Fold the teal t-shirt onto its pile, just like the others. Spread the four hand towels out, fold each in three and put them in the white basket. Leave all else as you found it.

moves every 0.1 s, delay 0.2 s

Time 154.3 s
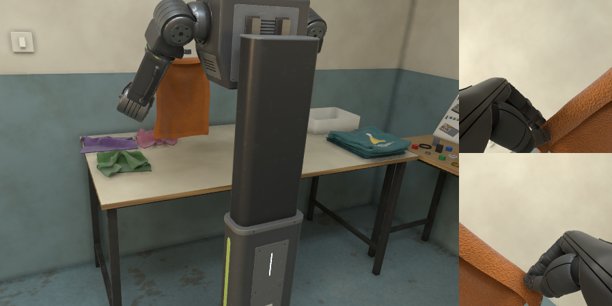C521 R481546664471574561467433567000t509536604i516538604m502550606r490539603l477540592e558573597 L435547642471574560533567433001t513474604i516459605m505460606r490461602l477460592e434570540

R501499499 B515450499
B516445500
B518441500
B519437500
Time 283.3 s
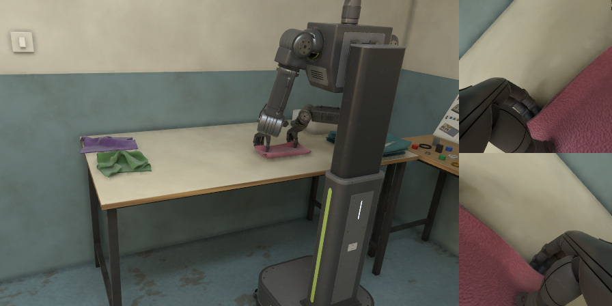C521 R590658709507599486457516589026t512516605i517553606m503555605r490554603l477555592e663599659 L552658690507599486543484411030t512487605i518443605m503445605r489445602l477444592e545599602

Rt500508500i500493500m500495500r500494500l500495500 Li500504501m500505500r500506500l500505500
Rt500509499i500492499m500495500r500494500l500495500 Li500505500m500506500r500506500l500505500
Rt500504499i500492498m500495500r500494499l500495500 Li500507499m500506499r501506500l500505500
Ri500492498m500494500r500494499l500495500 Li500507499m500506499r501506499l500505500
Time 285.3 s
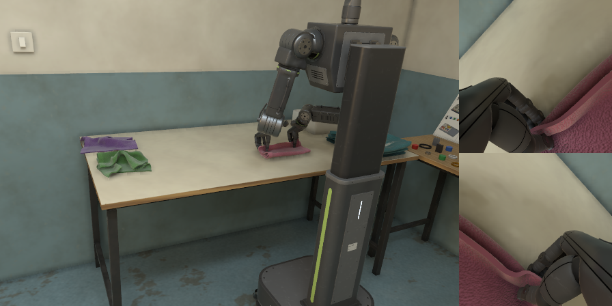C521 R590658709507599486457516589008t514521605i519540605m503541606r489539603l477540592e663599659 L552658690507599486543484411008t513482605i519460605m502460606r490462602l477461592e545599602

R501497498502500501500 L500497498502500501500
R501491496504500502500 L501492497504500502500
R502483494506500503500 L502484495506501503500
R503476493507500503500 L502476493508503504500t502470489
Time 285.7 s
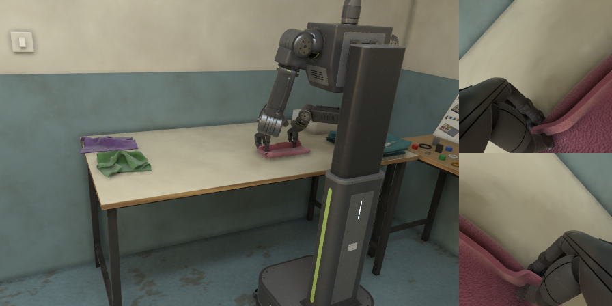C521 R590657709506599487457514589007t515521605i519540605m505541606r489539603l477540592e664599658 L552657690506599487543485411007t513480605i519460605m502460606r489461602l477461592e545599601

R504469492508500504500 L503469492509504504500
R504464492509500504500 L503464492510505503500
R504458491510500504500 L503458491510506502500t501471490
R504453491510500504500 L503454491511507502500e484495479
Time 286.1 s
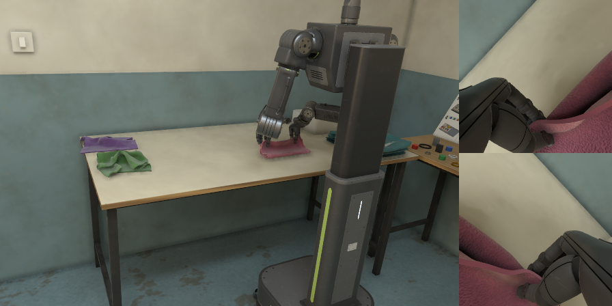C521 R591648707502600496456505590006t516522605i519540605m506541607r489539603l477540592e668599654 L553648688502600496540495408006t515479605i519460605m502460606r489461602l477461592e544599595

R504450491510500504500 L503450491512508501500e482493480
R504448493510500505500 L503448492512508501500e481493482
R503449495510500505500 L502449495512508501500
R502451499510500505500 L501451498511508502500
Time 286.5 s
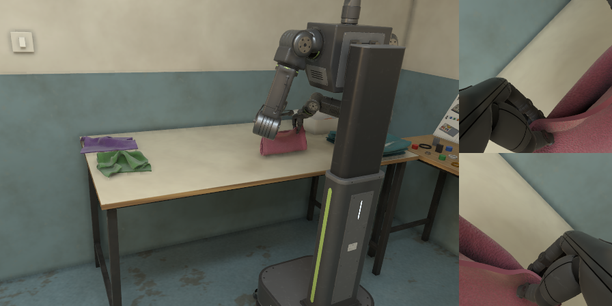C521 R592633705497600507456492590006t516522605i519540605m506542607r489539603l477540592e673598651 L554633686500600509532508406005t516478605i519459605m502460606r489461602l477461592e539597588

R501454506509500504500 L500453506511507502500
R499455515509500504500e498499514 L498455515510507503500
R498456525509500504500e494498522 L497456525510506503500
R496457534509500504500e491497528 L495457534510506503500
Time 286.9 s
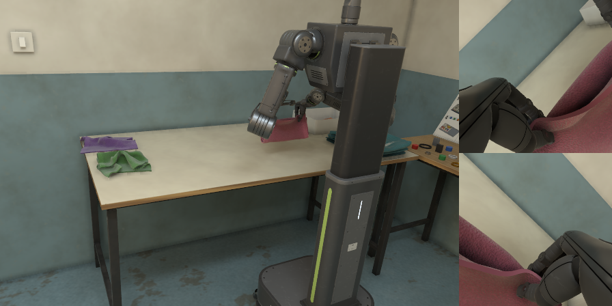C521 R592617707492598517457481588006t516522605i519540605m506542607r489539603l477540592e674598652 L554617688499598521524520405005t516477605i519459605m502460606r489461602l477461592e534596588

R495458543508500504500e488496533 L494458542510506503500
R494459547508500504500e486494536 L494460547509506503500
R495465545507500504500e487493534 L494465545508504503500
R496472537506500503500e490493528 L495472537506503503500
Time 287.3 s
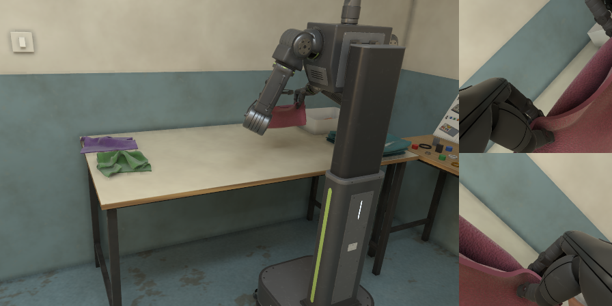C521 R590604720488596526458471586006t516523605i519541605m506542607r489539603l477540592e670597662 L552604701497595531516531406005t517477605i519458605m502460606r489461602l477461592e530595599

R497483523t500529489 L497482523504502502500
R499490511
hold
L500499500
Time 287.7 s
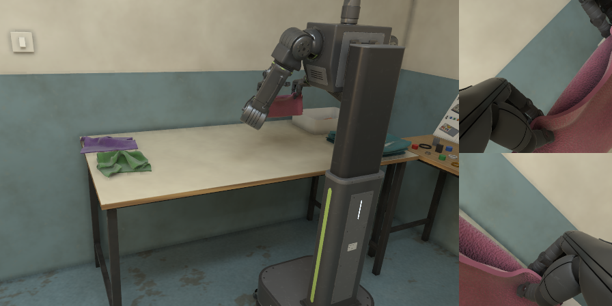C521 R588597730485594530459466585006t516523605i519541605m506542607r489539603l477540592e668595669 L550597711496593535513536407005t517476605i519458605m502460606r489461602l477461592e529594609

hold
hold
hold
B501498500
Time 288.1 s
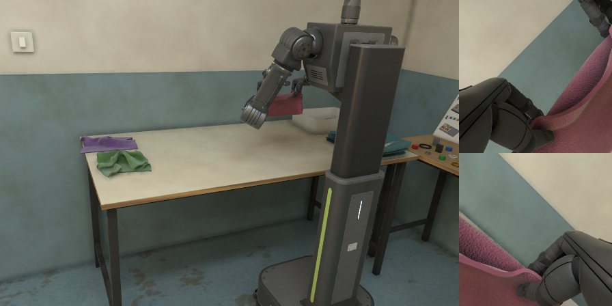C521 R588596730485594531459466585006t516523605i519541605m506542607r489539603l477540592e667595669 L550597711496593536513536408005t517476605i519458605m502460606r489461602l477461592e529593609

B503492500
B507481500
B511470500
B514461500
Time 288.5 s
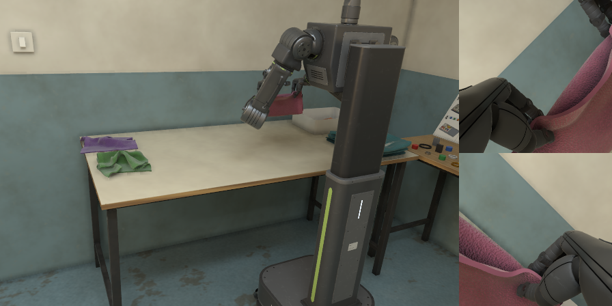C521 R590596732486594531459466584006t516523605i519541605m506542607r489539603l477540592e670595672 L552596713496593536513536408005t517476605i519458605m502460606r489461602l477461592e532593612

B517453500
B520445500
B522440500
B523438500
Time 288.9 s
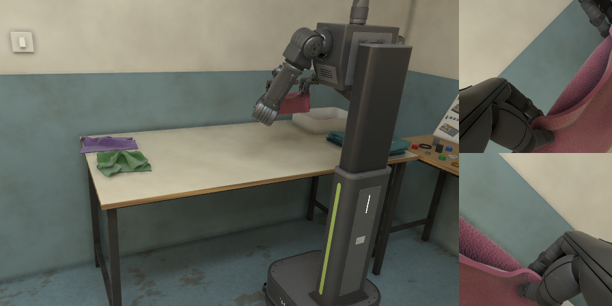C521 R605596747485594531459466585006t516523605i519541605m506542607r489539603l477540592e685595686 L567597729496593536513536408005t517476605i519458605m502460606r489461602l477461592e546594627

L501499499 B524436500
B524436501
B522439501
B521443500
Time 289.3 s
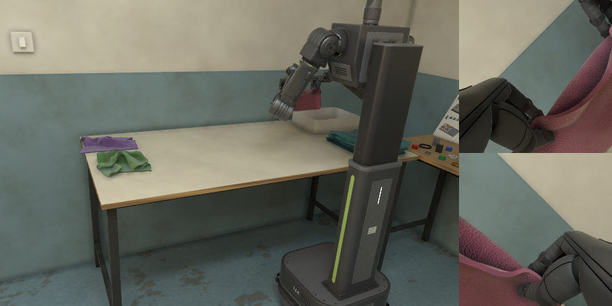C521 R625596768485594530459466585006t516523605i519541605m506542607r489539603l477540592e704595707 L587597749496593536513536408005t517476605i519458605m502460606r489461602l477461592e566593647

B519449500
B516456500
B512465500
B509475500
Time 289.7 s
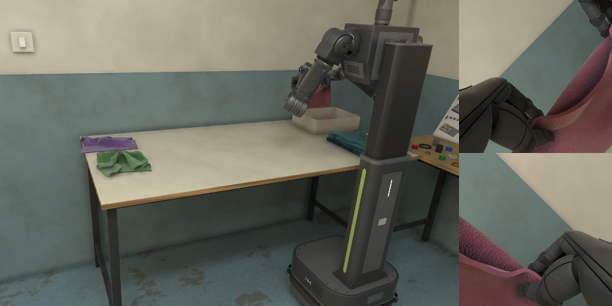C521 R642597785485594530459466585006t516523605i519541605m506542607r489539603l477540592e721595724 L604597766496593536513536408005t517476605i519458605m502460606r489461602l477461592e582594664

B506486500
hold
hold
hold
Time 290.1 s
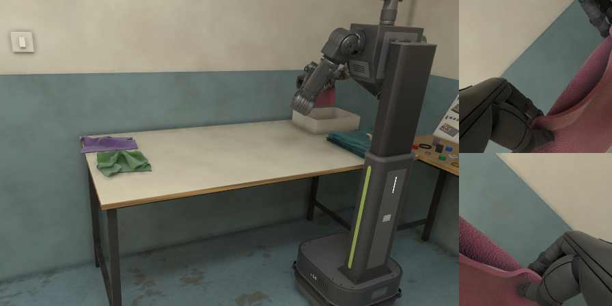C521 R647596790485594530459466585006t516523605i519541605m506542607r489539603l477540592e726595729 L609597772496593536513536408005t517476605i519458605m502460606r489461602l477461592e588593669

hold
hold
hold
hold
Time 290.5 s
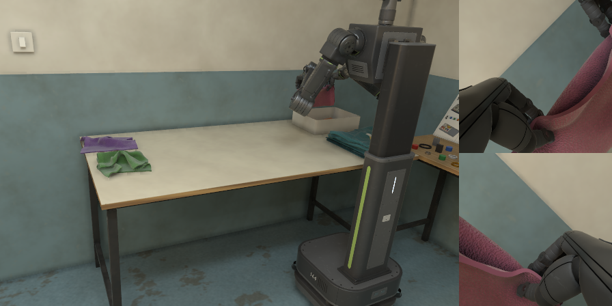C521 R647596790485594531459466585006t516523605i519541605m506542607r489539603l477540592e726595729 L608596771496593536513536408005t517476605i519458605m502460606r489461602l477461592e588593669

hold
R510499503 L510499503
R523499509 L523499510
R539500517 L538499518
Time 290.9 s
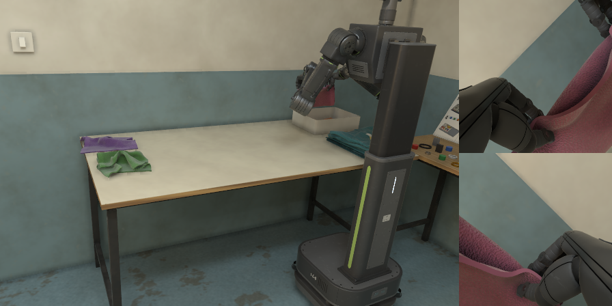C521 R647596790485594531459466585006t516523605i519541605m506542607r489539603l477540592e726595729 L609597771496593536513536408005t517476605i519458605m502460606r489461602l477461592e588594670

R550500524 L549499524
R556500527 L554499527
R557500528 L556499528
R557499528501501500500 L556498529
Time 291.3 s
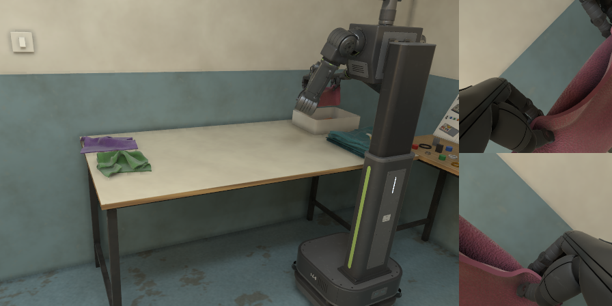C521 R661597797485594530459466585006t516523605i519541605m506542607r489539603l477540592e739591730 L622597779496593536513536408005t517476605i519458605m502460606r489461602l477461592e598595679

R554498528 L555498528e532490538
R547498525 L547498525e519486536
R536498520 L537498519e508485531
R522498512 L522499511e503489521
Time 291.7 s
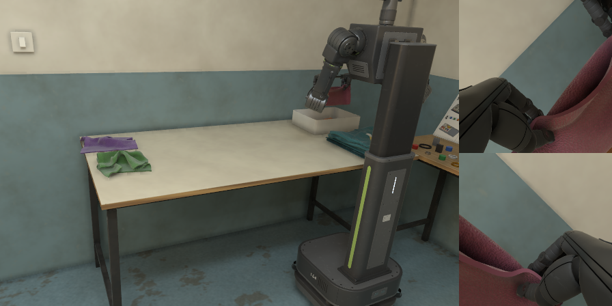C521 R678597807485594531459466585006t516523605i519541605m506542607r489539603l477540592e753584730 L640597789495593535513536408005t517476605i519458605m502460606r489461602l477461592e610593691

L510499505
R503498501500500500500
hold
R500499499
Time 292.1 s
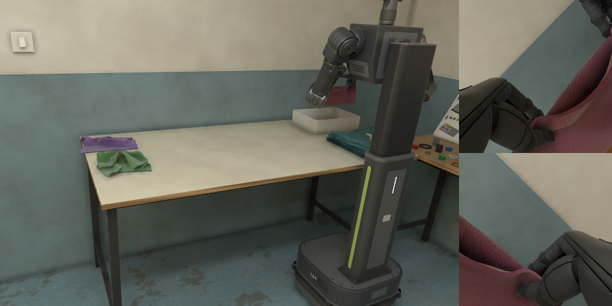C521 R684597810485594531459466585006t516523605i519541605m506542607r489539603l477540592e757581731 L646596792495593536513536408005t517476605i519458605m502460606r489461602l477461592e610590696

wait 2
R499501498 L499501498
R499506498e501505501 L499506498e500507500
R499514498e502514502 L499515498e500515500
R500524499e501522501 L499524498e500523500
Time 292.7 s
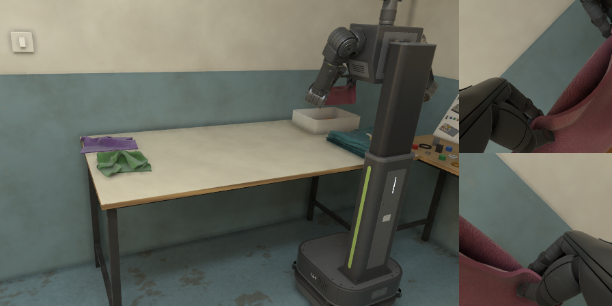C521 R684597810485594530459466585006t516523605i519541605m506542607r489539603l477540592e757581731 L646597792496593536513536408005t517476605i519458605m502460606r489461602l477461592e610590696

R500531499e500528499 L500531499e500527499
R500531499e499529499 L500531499e500528499
R500530498e500529499 L499530498e500528499
R500527498e500528500 L499527498e500528500
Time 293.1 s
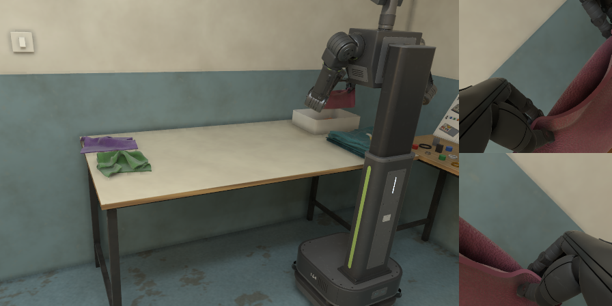C521 R684605810485594530459466585006t516523605i519541605m506542607r489539603l477540592e757589730 L646605792496593536513536408005t517476605i519458605m502460606r489461602l477461592e610599695

R500526499e500528501 L499526498e500528501
R500527499e500528501 L500527499e500528501
R500527499e500528501 L500527499e500528501
R500524499e500528501 L499525499e500527502
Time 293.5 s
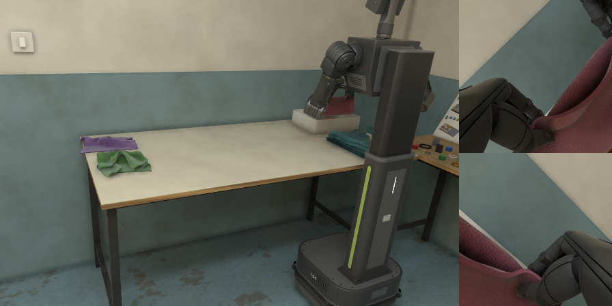C521 R684614810485594530459466585006t516523605i519541605m506542607r489539603l477540592e757598730 L646614792496593536513536408005t517476605i519458605m502460606r489461602l477461592e610608695

R499518499e500524503 L499518498e500524503
hold
hold
hold
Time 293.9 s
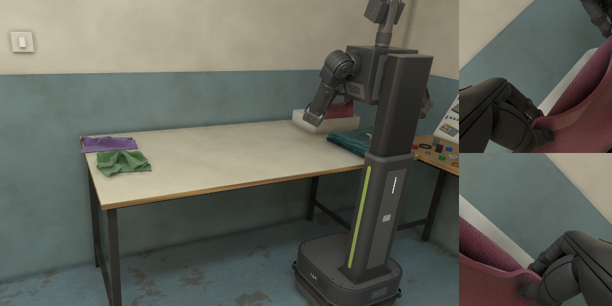C521 R684622810485594530459466585006t516523605i519541605m506542607r489539603l477540592e757606731 L646622792496593536513536408005t517476605i519458605m502460606r489461602l477461592e610616696

R500499498
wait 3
R498502502 L498502501499499500500
R497504505499500499500 L497504504498498500500e496495508
R495508509498500499500 L495508509496497501500e492490514
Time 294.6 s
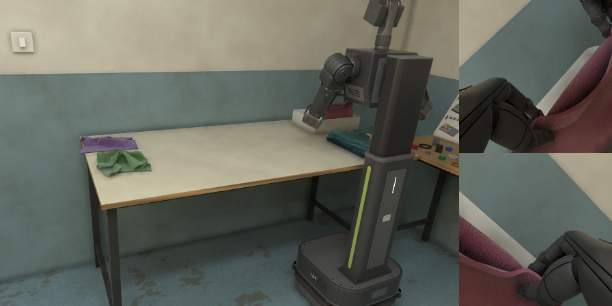C521 R684622810485594530459466585006t516523605i519541605m506542607r489539603l477540592e757606731 L646622792496593536513536408005t517476605i519458605m502460606r489461602l477461592e610616696

R494510512497500498500 L493511512495497501500e489486519
R492512514497500498500 L492512515495496500500e489484521
R492513515496500498500 L491513516495496500500e489483521
R492514517496500498500 L491514518495496500500e491481522
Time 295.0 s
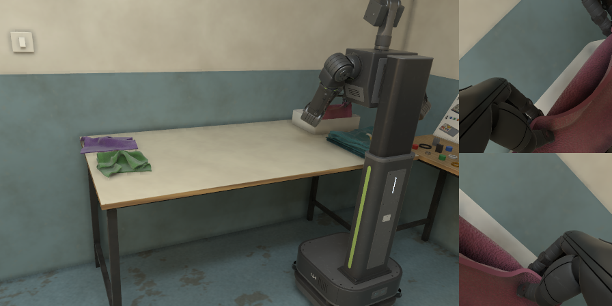C521 R683625814486595528459469586006t516523605i519541605m506542607r489539603l477540592e754607734 L644625795494595531515532406005t517477605i519458605m502460606r489461602l477461592e607612701

R491514519496500498500 L491515519495496500500e493480523
R491515521496500498500 L491515520495496500500e495479523
R491516521496500498500 L491516521495496499500e497478522
R491516520497500498500 L491516520496496499500e499478521
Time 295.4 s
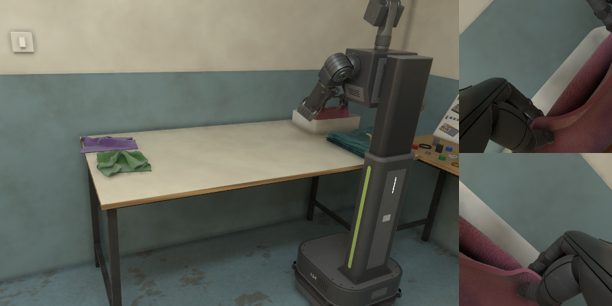C521 R680630819489597523458474587006t516523605i519541605m506542607r489539603l477540592e749608740 L642630801493596525520526406005t516477605i519458605m502460606r489461602l477461592e605606708

R491516519497500498500 L491516519496497499500e500479520
R492516517497500498500 L492516517496497499500e502480519
R492516516497500499500 L492516516496497499500e503480518
R492516514497500499500 L492516515497497499500e505480517
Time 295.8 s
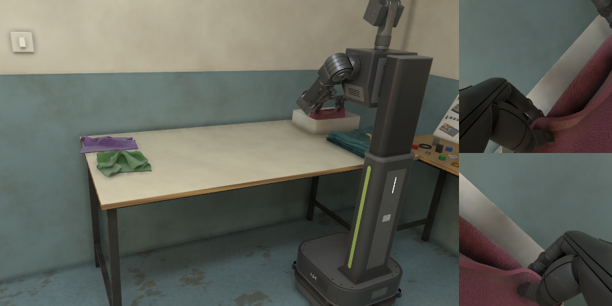C521 R677636826491598519457479588006t516523605i519540605m506542607r489539603l477540592e742608744 L639636808492598520524521405005t516477605i519459605m502460606r489461602l477461592e604600714

R493516514497500499500 L492516514497497499500e508481515
R493516513497500499500 L493515512497498499500e510482514
R494516512497500498500 L493515511497498499500e512483513
R495513509 L494513509498498499500e512486511
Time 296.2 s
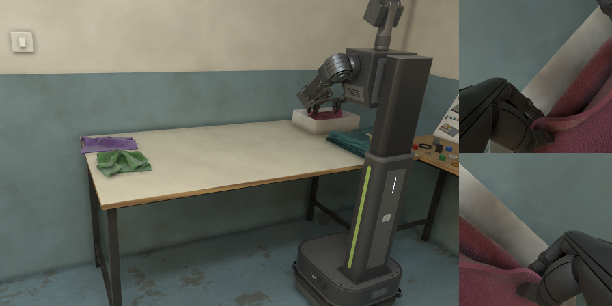C521 R675642831492598515457483589006t516523605i519540605m506542607r489539603l477540592e737608748 L636642813493598516527517405005t516477605i519459605m502460606r489461602l477461592e606594719

R496510506 L495510507498498499500e511488508
R497506503 L497506503
hold
hold
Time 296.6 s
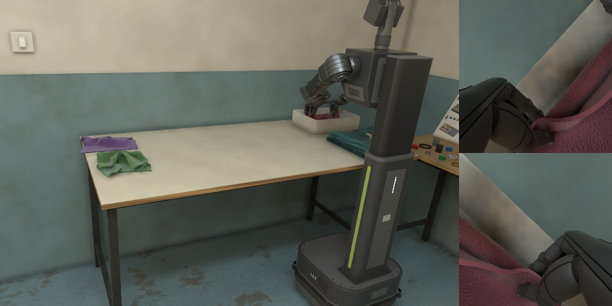C521 R673646835494599513457486589006t516523605i519540605m506542607r489539603l477540592e733608750 L635646816494599513529514405005t516477605i519459605m502460606r489461602l477461592e609590723

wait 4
L499499498
R499498498
hold
hold
hold
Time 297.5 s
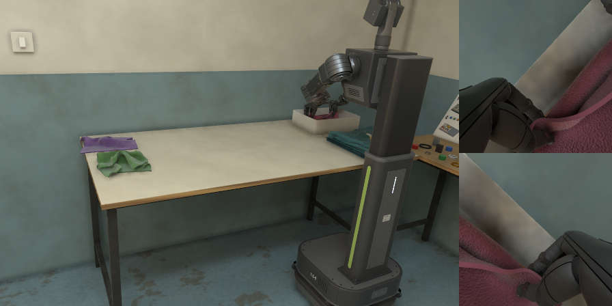C521 R673647835494599513457485589006t516523605i519540605m506542607r489539603l477540592e733608750 L634647816494599512530514405005t516477605i519459605m502460606r489461602l477461592e610590723

R500499499499500500500i497486493l499500500 Li497515493m503508495l499499500
Rt499520494i498495498m498498497r499506501l497506502 Lt498482494i498505497m501500498r499493501l497493501e500496503
R500499499499500499500t497501499i500515502m498515500r499517502l497518502 L499499499499500499500t497499499i500487501m500487500r498481502l497482502
R500500499499500499500t497488500i500524501m498525500r500525500l500527500 Lt496512500i500474501m499478500r500470501l500473500
R499500499499500499500t497485500i500524499m499520499r501520499 L498499499499500499500t496515500i499478500m501476500r501481499e500492505
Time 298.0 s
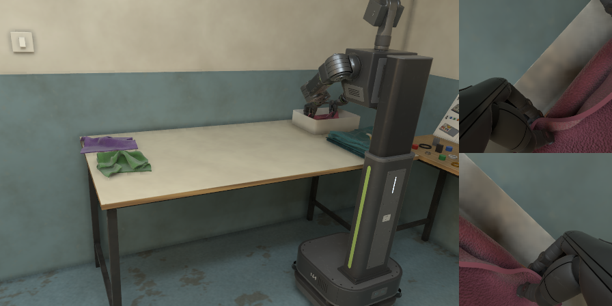C521 R673647835494599512457486589008t515523605i518543606m504544607r489542603l475543593e733608750 L635647816494599512530513405007t516477605i518457606m503457606r489458603l475457592e609589723

R499500499498500499500t498486499i499518497m500512498 L499500499499500499500t498514499i499483498m501484498
R499500499t500495499i499508498m500506498r501507499l502506499 L499500499498500499500t500506499i500494498r501495498l502494499
R500500499498500499500i500502500m500503500 Lt500501499i500498499m500498499
Ri500499501m500502500 L500499499498500499500t500499500r500497500e504494504
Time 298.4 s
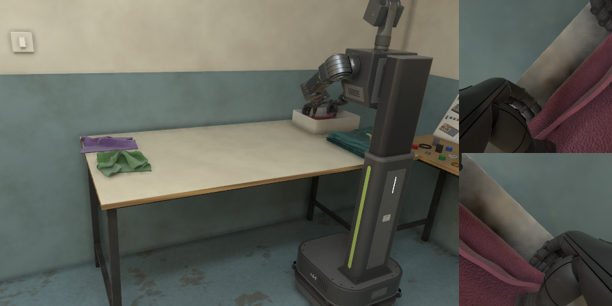C521 R673647835495599511457488589046t512509604i518569605m503566605r489565603l476568592e732607751 L634647817495599511530512405046t512490604i517432605m503432605r489435603l476432592e609587724

R499499499 Ll500499500
R499499499499500499500 L499500498
L499500498499500500500
hold
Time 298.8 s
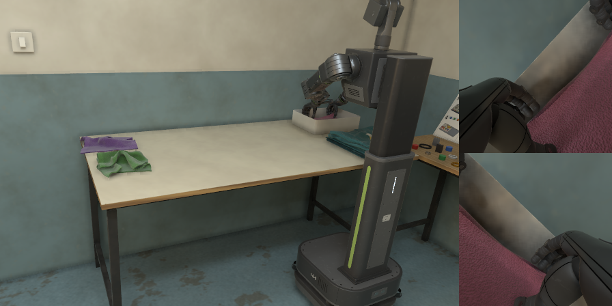C521 R673647835496599509457490590047t513509604i517569605m503569605r490569602l477570592e732607751 L634647817496600509530510405046t512490604i518431605m503431605r489431602l477429592e609586725

hold
R500500499
hold
hold
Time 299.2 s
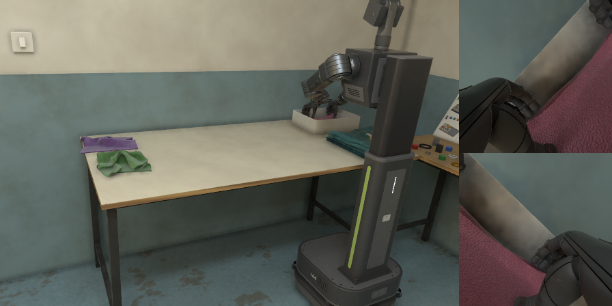C521 R673647835496600509457491590047t513509604i517569606m503569605r490569602l477570592e731607752 L634648817496600508530509405046t512490604i518431605m503431605r489431602l477429592e610586725

hold
R499495499 L500495498
R500490499 L500490498
R500483498501500501500 L499483498501500500500
R500477498 L499477498
R500470496502500501500 L500470497502501501500
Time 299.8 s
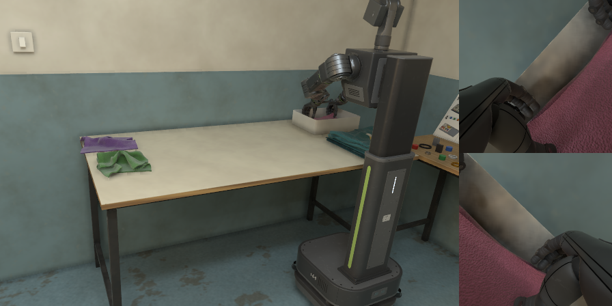C521 R673646835496600509457491590047t513509604i517569606m503569605r490569602l477570592e732606752 L634646817496600508530509405046t512490604i518431605m503431605r489431602l477429592e608585725

R501464494502500501500 L501464494502502501500e480488502
R504458487503500501500 L503457488503503501500e472481503
R507453480 L506453480503505501500e467479501
R509454472502500501500 L508454471502506502500e466479499
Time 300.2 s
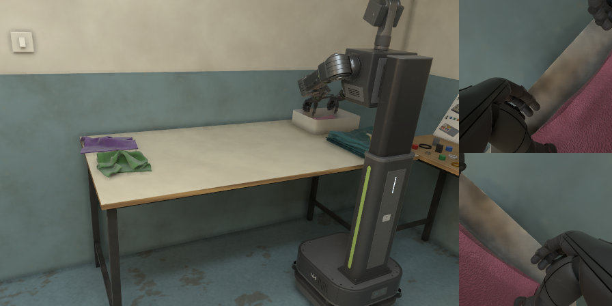C521 R673637834495599511457488589047t513509604i517569606m503569605r490569602l477570592e735605752 L635637816495599510529511405046t512490604i518431605m503431605r489431602l477429592e602582725

R510456466 L510458464500506501500
R512462455499500500500e532488493 L512463455498506500500e469481496
R513467447497500499500e542477495 L514467447496505499500e470473497
R513475447496500498500e545468498 L513474447496504499500e474466499
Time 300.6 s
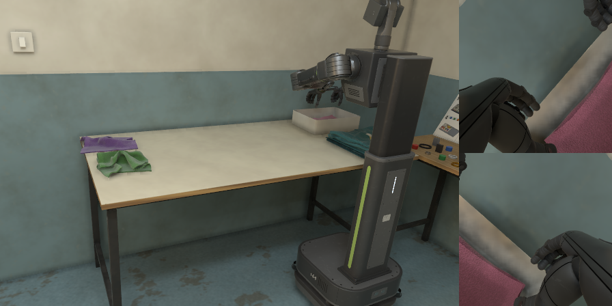C521 R676622826494599513457486589047t513509604i517569606m503569605r490569602l477570592e743603750 L637622807494599513523514404046t512490604i518431605m503431605r489431602l477429592e590576724

R511483453496500498500e540465501 L510482453495503499500e480464501
R507490468e526473502 L506490468e488474501
R503495482497499499500 Le495485501
hold
